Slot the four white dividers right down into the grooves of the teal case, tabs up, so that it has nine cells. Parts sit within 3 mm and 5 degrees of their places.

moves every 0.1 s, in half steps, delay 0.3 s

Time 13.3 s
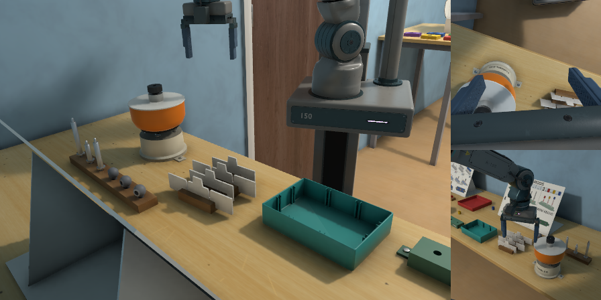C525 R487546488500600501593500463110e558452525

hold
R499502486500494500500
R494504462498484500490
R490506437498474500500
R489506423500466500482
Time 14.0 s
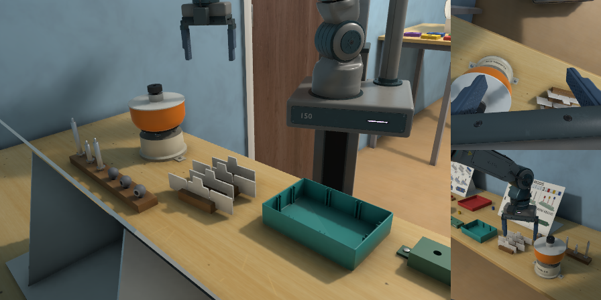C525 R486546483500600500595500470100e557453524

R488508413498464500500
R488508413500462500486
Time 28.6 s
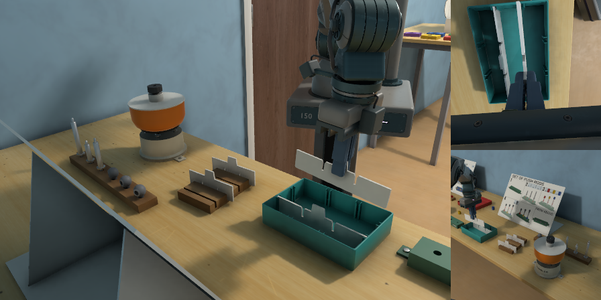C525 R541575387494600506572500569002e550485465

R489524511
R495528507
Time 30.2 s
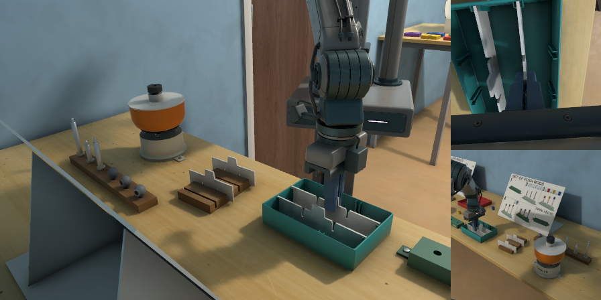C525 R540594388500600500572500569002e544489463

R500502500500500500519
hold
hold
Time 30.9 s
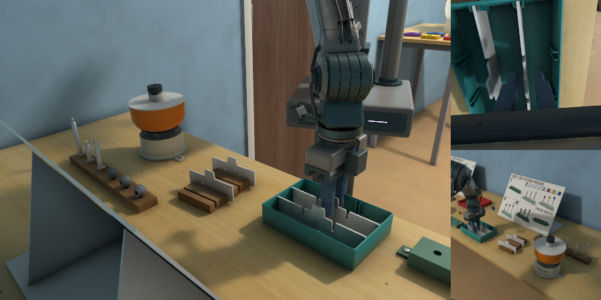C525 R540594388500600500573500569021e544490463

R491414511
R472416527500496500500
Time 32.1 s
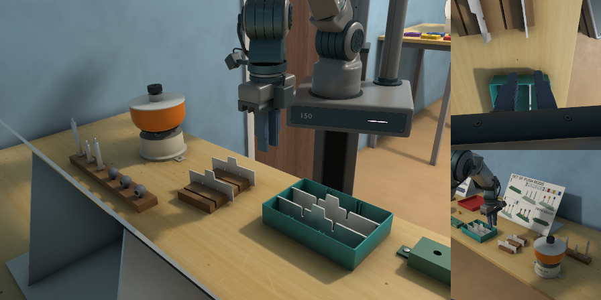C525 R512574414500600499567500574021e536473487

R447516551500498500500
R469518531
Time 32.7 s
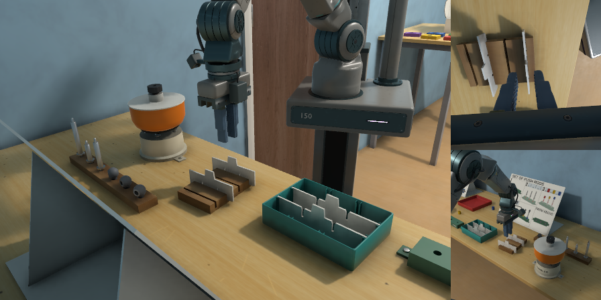C525 R495577431501600500564500576021e529472498

R506512495
R511528493
R513546491
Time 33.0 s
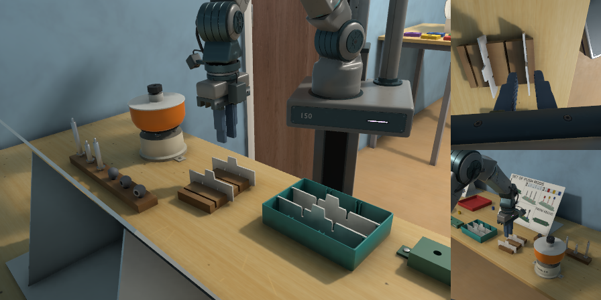C525 R495577431500600500565500576021e529472498

R511554491
R507554493500498500500
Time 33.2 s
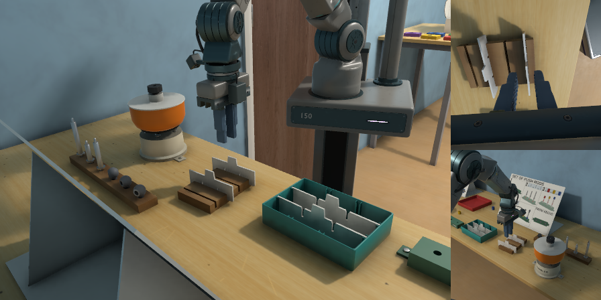C525 R495577431500600500565500576021e529472497

R504548498
R500534502
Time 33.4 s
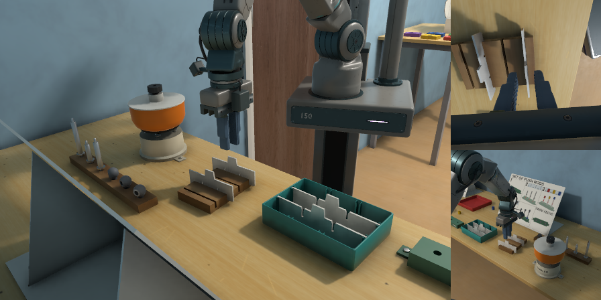C525 R497582430500600500565500576021e528474496

R500522502
R500510500
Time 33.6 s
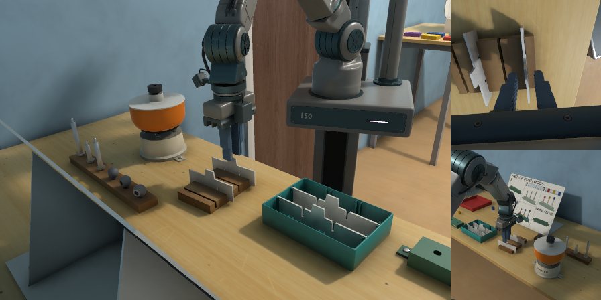C525 R498588429501600500564500577021e527476493

hold
hold
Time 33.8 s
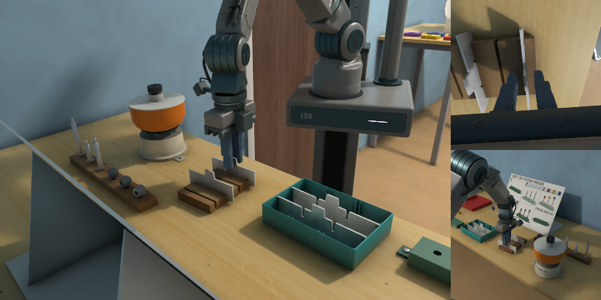C525 R498592429501600500564500577021e525478492

R500500500500500500495
hold
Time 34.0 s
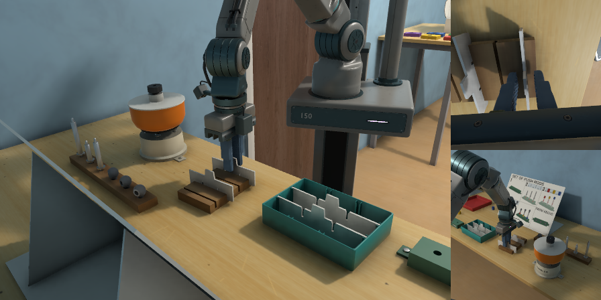C525 R498593429500600500564500577021e525478492

hold
hold
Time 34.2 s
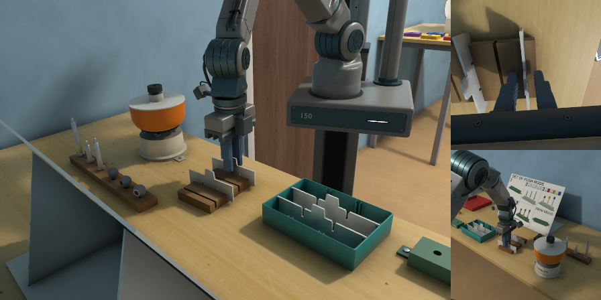C525 R498593429500600500564500577021e525478491

R500500500500500500484
hold
hold
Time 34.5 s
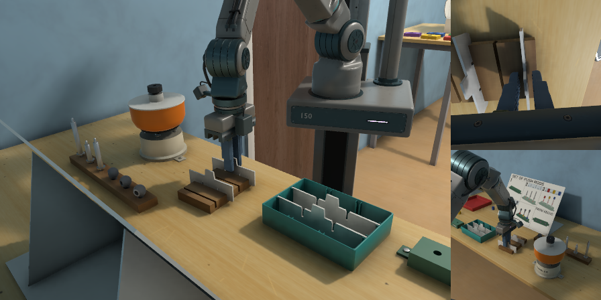C525 R498593429500600500564500577016e525478491

hold
hold
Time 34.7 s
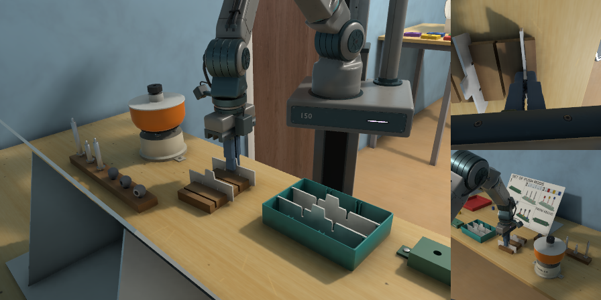C525 R498593429500600500564500577002e525478491

hold
R500474500
R500448500
R502426500
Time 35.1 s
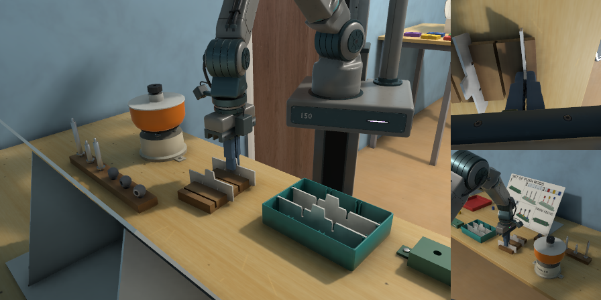C525 R497593429500600500564500577002e525478491

R502424500500502500500
R505432493500516500500
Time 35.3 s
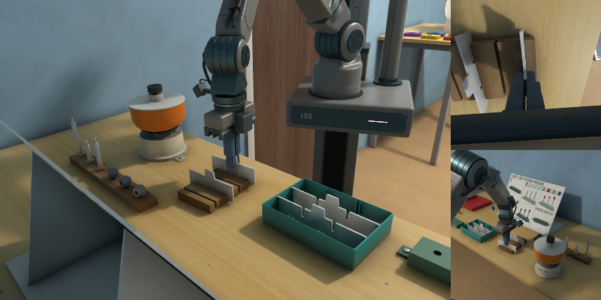C525 R497590429500600500564500577002e525478492

R511450487500530500500
R520468478502538500500
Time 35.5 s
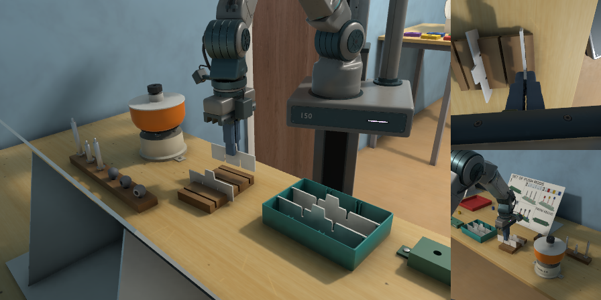C525 R498582429500600500564500577002e528474494

R523478470500540500500
R527488467500540500500
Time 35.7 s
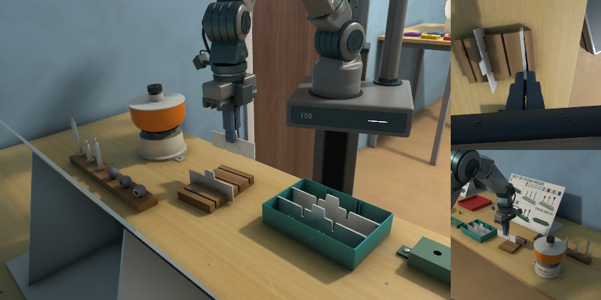C525 R498576429500600500569500572002e530471496

R529494465500540500500
R531498465500540500500
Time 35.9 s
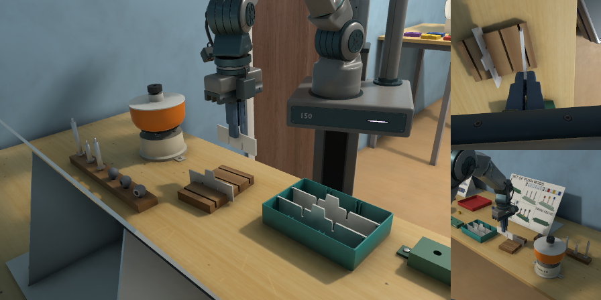C525 R500573426500600500578500562002e533470495

R531500465500540500500
R529500465500538500500
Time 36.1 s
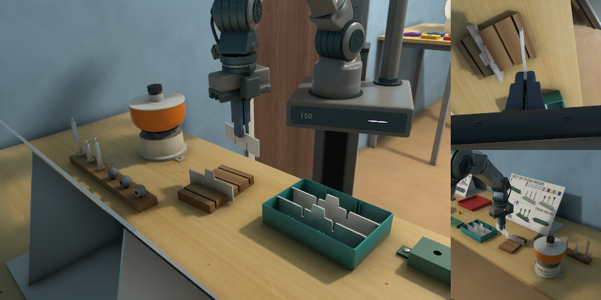C525 R503572423500600500587500550002e535470493

R529500463500538498500
R531500465500540498500
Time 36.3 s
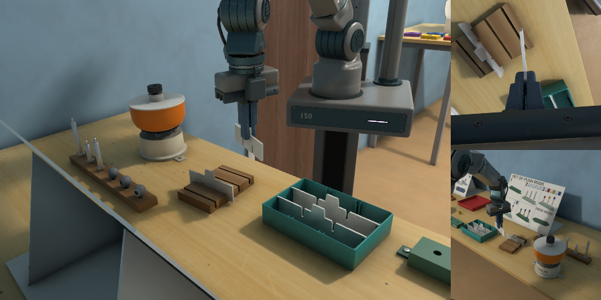C525 R506572419500600500593500537002e537470490

R531500465500540500500
R531500465500540500500
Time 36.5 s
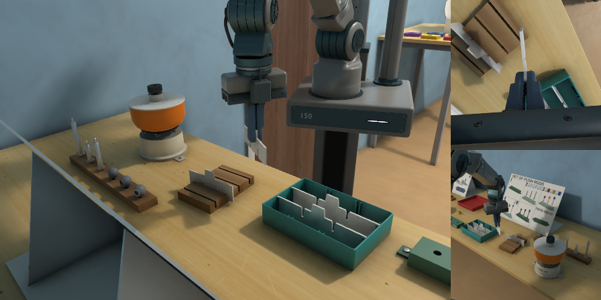C525 R509572416500600500597500524002e539471488

R531500465500538500500
R529500465502538500500
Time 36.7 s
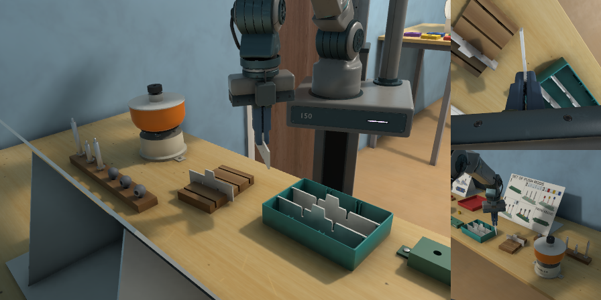C525 R512572412500600500600500510002e541472485

R529500465504538500500
R529500463506540497500
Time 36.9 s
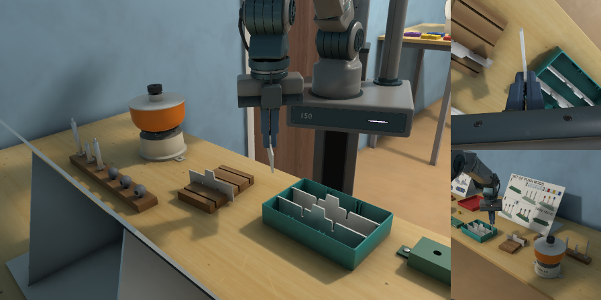C525 R515572408500600500600500496002e543473482

R529500463508540497500
R529500463506540497500
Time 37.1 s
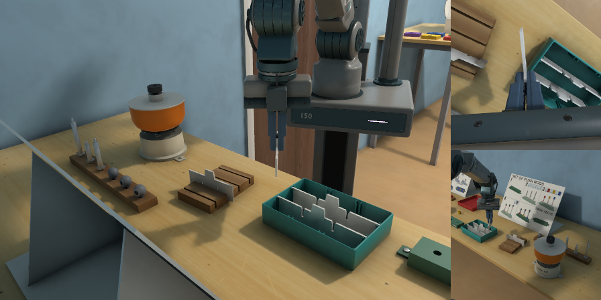C525 R518572405500600501598500482002e545474479

R531500463506538497500
R529502463506538495500
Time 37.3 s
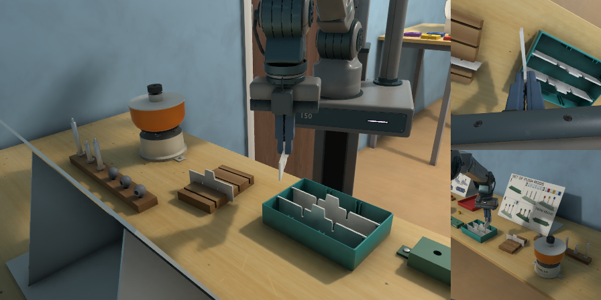C525 R521572401501600503595500468002e546476476

R527506465506538495500
R521514470506540495500
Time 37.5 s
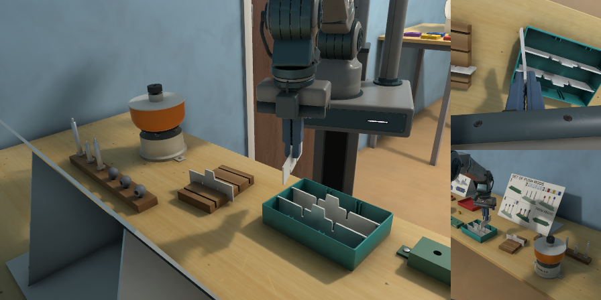C525 R524572397503600505589500455002e548478472

R520518476504536496500
R511516485504522498500
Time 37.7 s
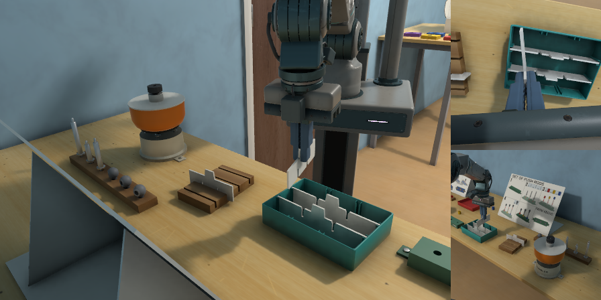C525 R527572394505600507583500444002e549481469

hold
hold
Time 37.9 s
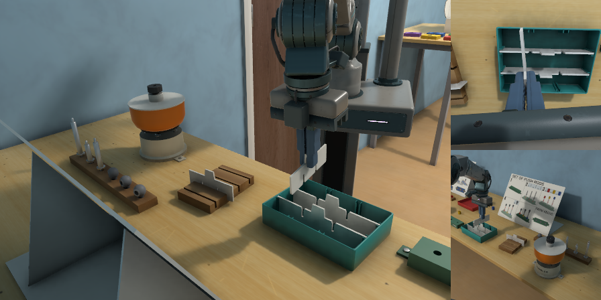C525 R530574391507599508574500432002e550484465

R500498502498500500500
R500500500
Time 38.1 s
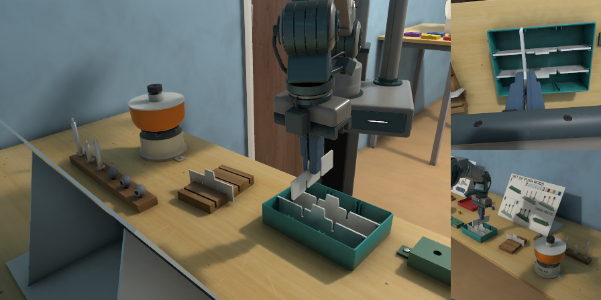C525 R530575389509599509569500428002e550486463

R500500500
R498504500
